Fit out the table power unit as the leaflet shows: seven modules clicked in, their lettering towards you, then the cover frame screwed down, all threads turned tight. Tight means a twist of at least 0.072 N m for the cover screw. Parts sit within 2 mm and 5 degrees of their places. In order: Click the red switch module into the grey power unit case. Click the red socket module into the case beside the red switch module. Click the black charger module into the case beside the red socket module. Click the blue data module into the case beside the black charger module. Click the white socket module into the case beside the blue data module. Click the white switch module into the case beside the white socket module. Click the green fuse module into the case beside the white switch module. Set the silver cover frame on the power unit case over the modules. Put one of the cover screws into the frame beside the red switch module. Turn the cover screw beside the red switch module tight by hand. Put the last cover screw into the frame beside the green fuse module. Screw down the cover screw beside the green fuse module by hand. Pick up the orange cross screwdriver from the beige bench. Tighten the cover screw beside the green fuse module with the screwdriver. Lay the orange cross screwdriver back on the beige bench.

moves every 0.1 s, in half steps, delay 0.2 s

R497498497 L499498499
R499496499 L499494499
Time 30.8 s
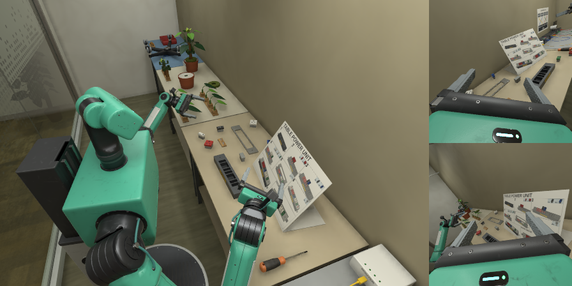C538 R535655396534507594589530465110e488728301 L472676550592507460462544419110e375723510

R500486497e500488500 L498484496e500488500
R498474496e499474499 L498472496e500474500
R498462496e499464499 L497462497e500464500
R497454497e503458503 L497454497e500458503
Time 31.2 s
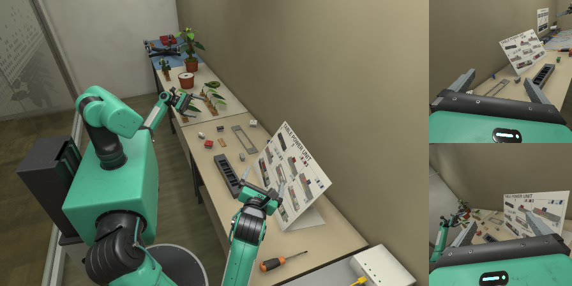C538 R535652396534508594589529465110e489725301 L472673550592507460462544419110e375720510

R499446499e510452504 L499444499e502454507
R499450499e506454503 L499448499e502456504
R497458497e500458500 L500456497e500458500
R497460497e497460500 L498458496e500460500
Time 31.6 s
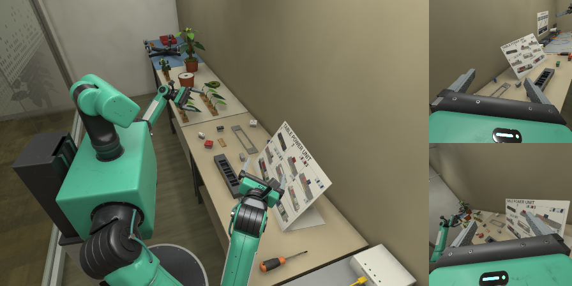C538 R535642396534508594589529465110e490715301 L472663550592507460462544419110e375710511

R498458496e500460500 L497458497e500460500
R500456497e501460501 L499456499e501460501
R499460499e499460501 L499460499e500460500
R497458497e500460500 L497456497e500458500
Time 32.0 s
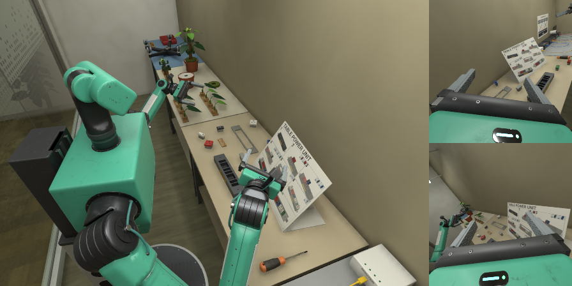C538 R535633396534508594589529465110e490706301 L472654550592507460462544419110e375701511

R497456497e500460500 L497456497e500460500
R498458496e500460500 L498458496e503460500
R498460496e497460500 L500460497e501460499
R497456497e500458500 L499456499e501458501
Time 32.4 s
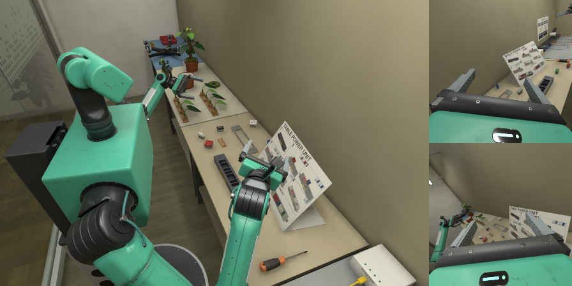C538 R535624396534508594589529465110e490697301 L472645550592507460462544419110e375692510

R497456497e500458500 L497454497e500458500
R499462499e496462499 L497460497e499460499
R500472497e489468498 L497470497e500464494
R498482496e491480498 L498480496e501476496
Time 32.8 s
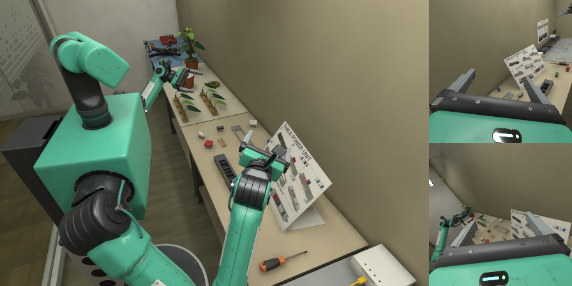C538 R535615396534508594589529465110e490688301 L472636550592507460462544419110e375683510

hold
hold
L499498499
hold
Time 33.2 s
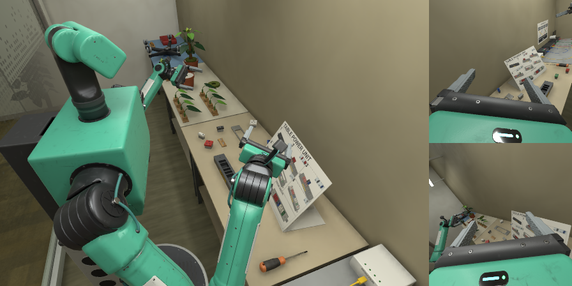C538 R535613396534508594589530465110e488686301 L472634550592507460462544419110e375680510

hold
B500502500
B498508500
R497498500 B495518501
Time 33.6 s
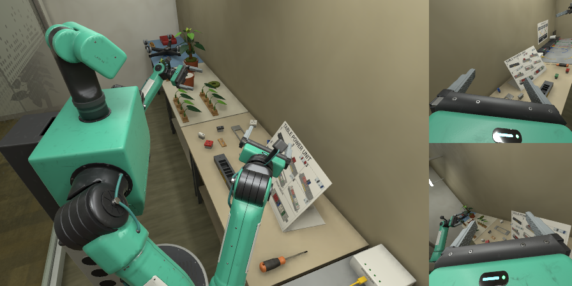C538 R535613396534508594589530465110e488686301 L472634550592507460462544419110e374680510

B492529501
B490540501
B488548501
B486554502
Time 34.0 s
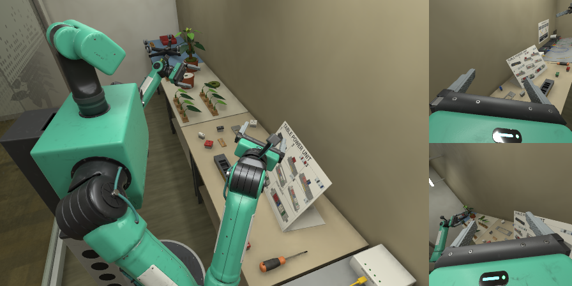C538 R530613407534507594589530465110e484686313 L467634561592507461462544419110e369680521

B485559502
B484562502
B484563502
B484563502
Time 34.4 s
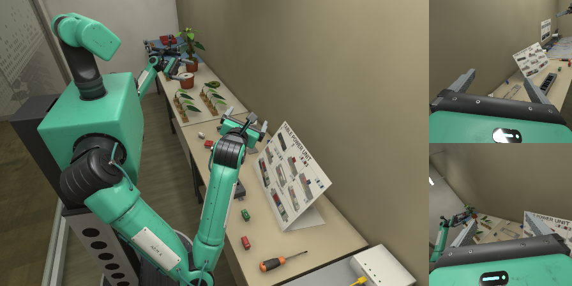C538 R520613433534508594589530466110e474686337 L456634586592507461462544418110e358680545

B485560502
B486554502
B488547502
B490539501
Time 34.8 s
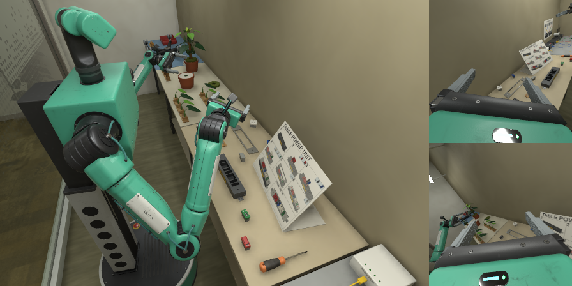C538 R509613459533508594589529466110e464686363 L444634612592506462463544418110e347680570

B493530501
B495520501
hold
hold
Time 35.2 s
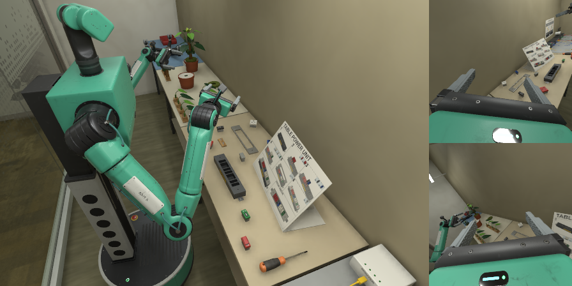C538 R503613472533508594589529466110e458686376 L438634625592506462463544418110e341680583

hold
hold
hold
hold
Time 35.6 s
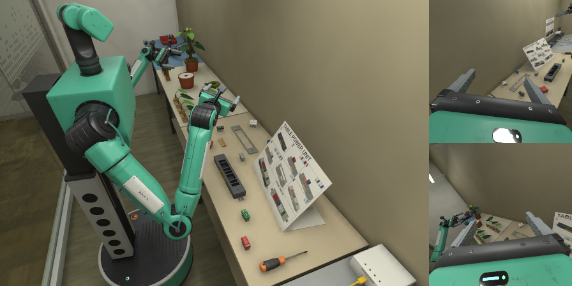C538 R503613471533507594589530466110e458686376 L438634624592507462463544418110e341680583

hold
hold
E499500
E484500
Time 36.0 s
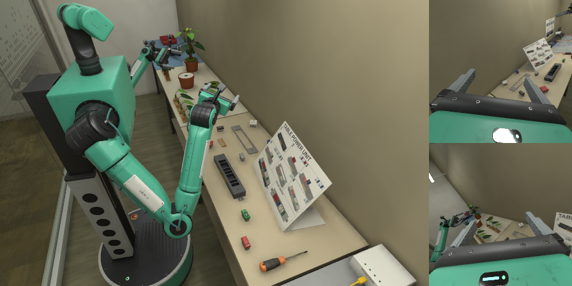C538 R503613472533508594589529466110e459686376 L438634625592506462463544418110e341680583

R497498500 E455500
E422500
E398500
E390500
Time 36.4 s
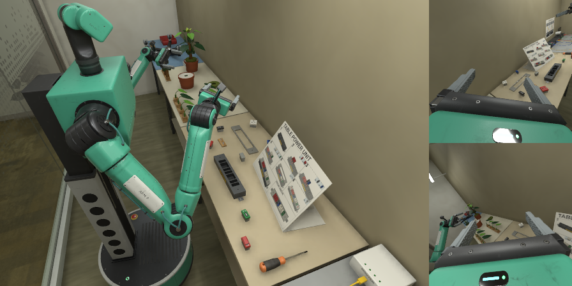C538 R503613472533508594589529466110e459686376 L438634625592506462463544418110e341680583

E401500
E430500
hold
hold
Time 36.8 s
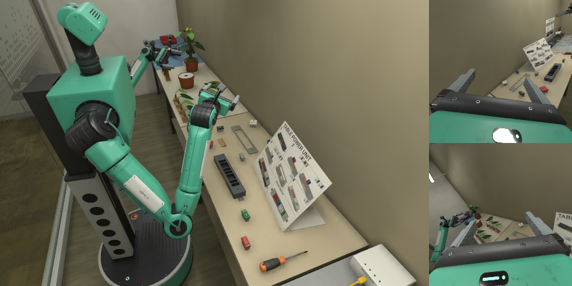C538 R503613472533508594589529466110e459686376 L438634625592507462463544418110e341680583

hold
L498498498
hold
hold
R499502494500498500460
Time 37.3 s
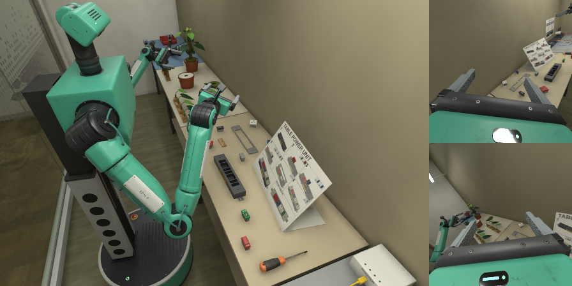C538 R503613472533508594589529466110e459686376 L438634625592507462463544418110e341680583

R497516486494490501460
R499534472486478501460
R501554454478464502500
R500574438470452501500e503468434
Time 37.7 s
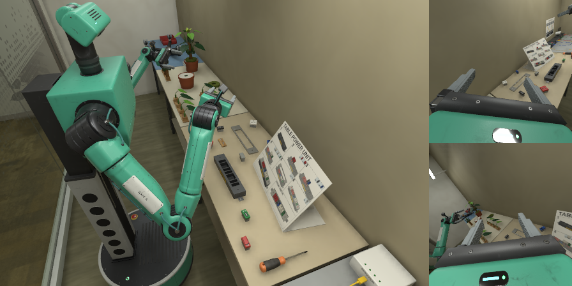C538 R503617470525513596592528472059e458684371 L438634625592506462463544418110e341680583

R501586428466442496500e508464445
R500592422465436492500e517460455
R501594416463436490500e524458466
R503594414463436486500e529458477
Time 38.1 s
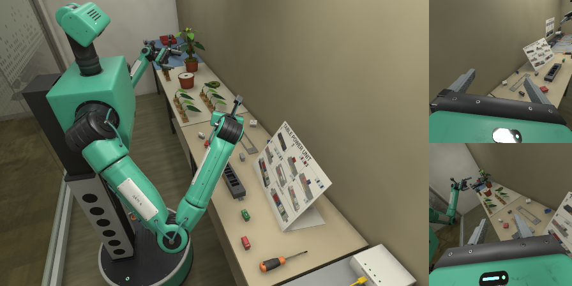C538 R504635455486536592597523506059e459676358 L438634625592507462463544418110e341680583

R505596414464436480500e532440465
R507596412466436476500e532416445
R510596408469436473500e531404439
R514596409471436471500e527406449
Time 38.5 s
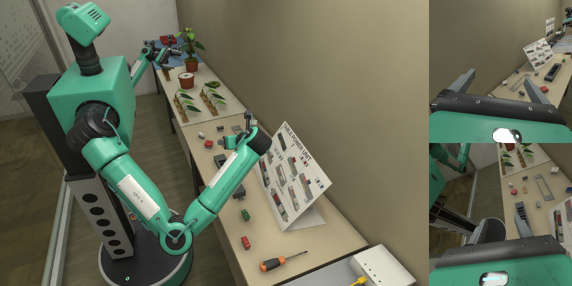C538 R505656436454561564587517546059e465663349 L438634625592507462463544418110e341680583

R516594409475438467500e522412458
R519592412480438464500e514420463
R519592412484436462500e505434468
R521590412488436463500e493464473
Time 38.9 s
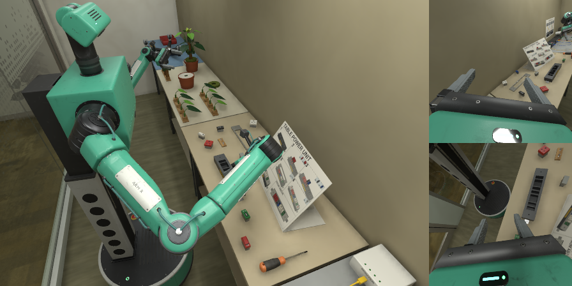C538 R509677416449582527560511579059e469644338 L438634625592507462463544418110e341680583

R523590414492438461500
R525590416496438459500
R527588418502436460500
R526588422506436462500
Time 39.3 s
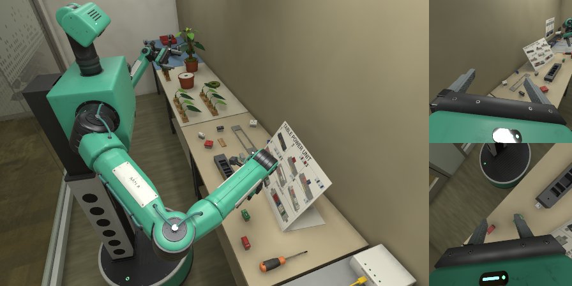C538 R514698397469595501519505598059e465640332 L438634625592507462463544418110e341680583

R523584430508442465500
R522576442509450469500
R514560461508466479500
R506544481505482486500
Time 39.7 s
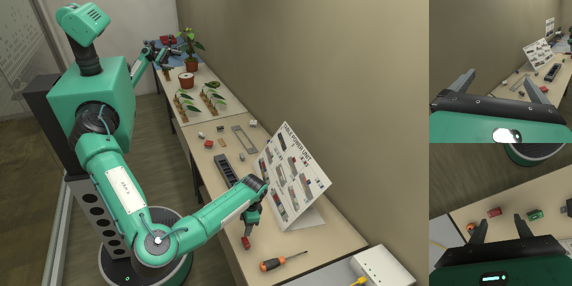C538 R519716382494600498476501597059e454640323 L438634625592507462463544418110e341680583

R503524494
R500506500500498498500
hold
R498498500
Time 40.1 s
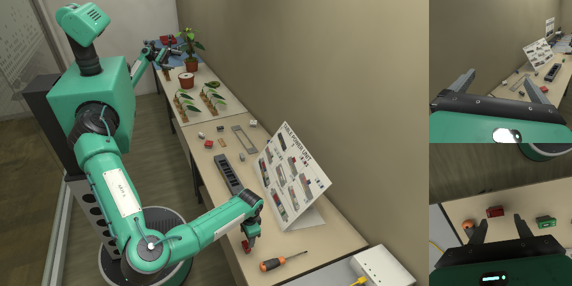C538 R520723379500600500467500594059e452641322 L438634625592507462463544418110e341680583

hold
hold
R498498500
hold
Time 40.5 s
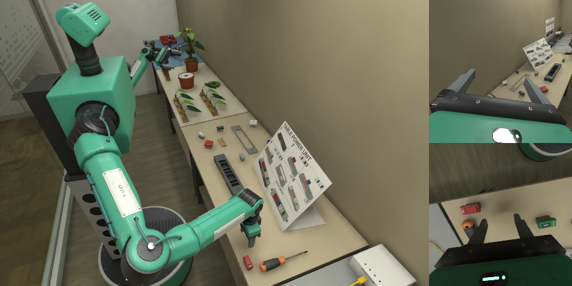C538 R520723379500600500467500594059e452641322 L438634625592507462463544418110e341680583

hold
R497486488
R497478474
R497480451
R497488429502500500500
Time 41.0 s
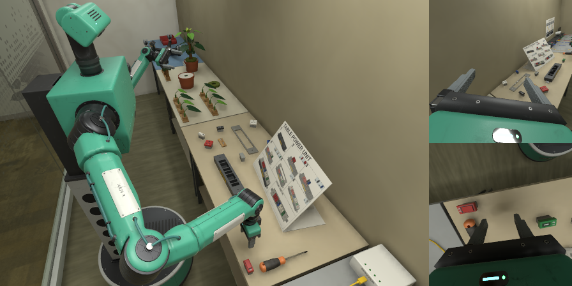C538 R520720377500600500467500595059e451639320 L438634625592507462463544418110e341680583

R496498419
R496504423
R498514445
R497522470
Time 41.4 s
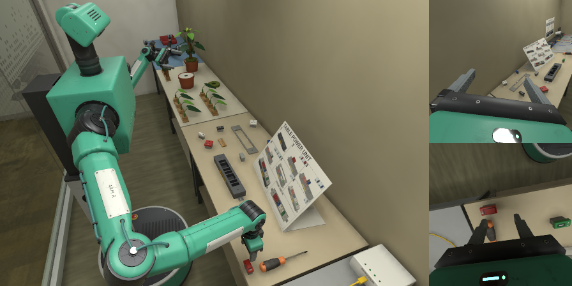C538 R520720361500600501467499594059e444634315 L438634625592507462463544418110e341680583

R497516488
hold
R498498500
hold
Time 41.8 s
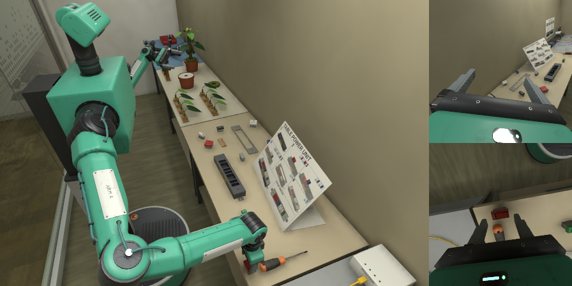C538 R520723357500600501467499595059e443634315 L438634625592507462463544418110e341680583

R498500500
R500514500
R500528500
R498534502498498500500
R498532500
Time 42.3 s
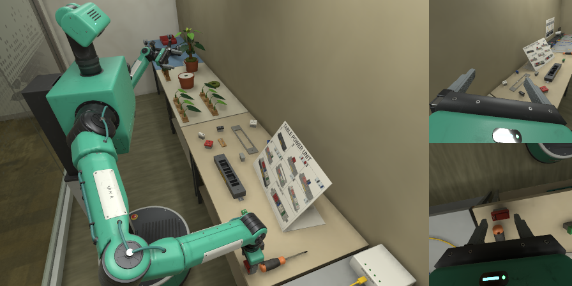C538 R520726357500600501467499594059e444636315 L438634625592507462463544418110e341680583

R498518500
R498504500
hold
hold
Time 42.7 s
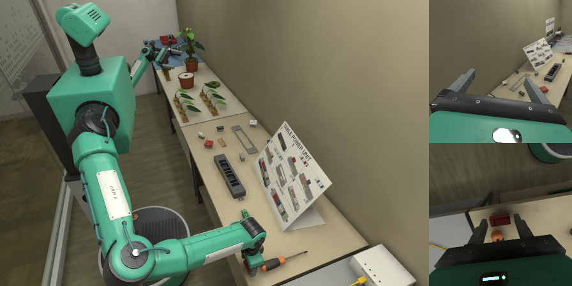C538 R519731357500600500466500594059e445638317 L438634625592507462463544418110e341680583

R498498500500500500460
R498498500500500500460
R500498500500500500460
R500498500500500498460
R498498500500500498490
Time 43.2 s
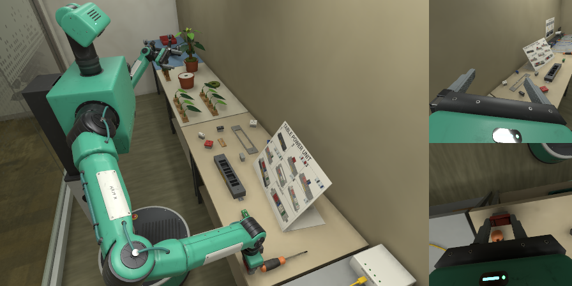C538 R519731357500600500466500594043e445638317 L438634625592507462463544418110e341680583

R498498498500500500490
R498488500500500500490
R498466500
R497438506500502500500
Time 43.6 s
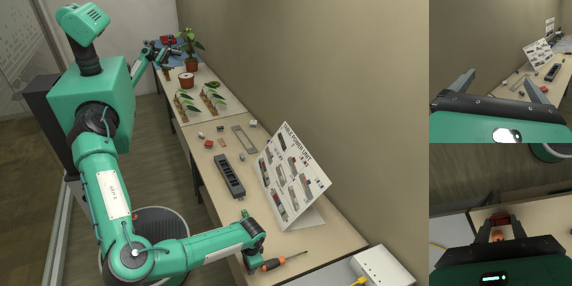C538 R519730357500600500467500594043e444637316 L438634625592507462463544418110e341680583

R496414516500506500500
R491420543500514500500
R485452585502528502500
R482482613502536502500
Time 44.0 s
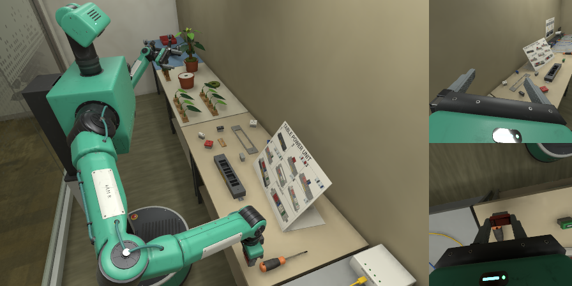C538 R519714361501600499472501596043e443632314 L438634625592507462463544418110e341680583

R483496623500538500500e546532537
R481498625500540500500
R479498624502540500500
R479500623502540500500
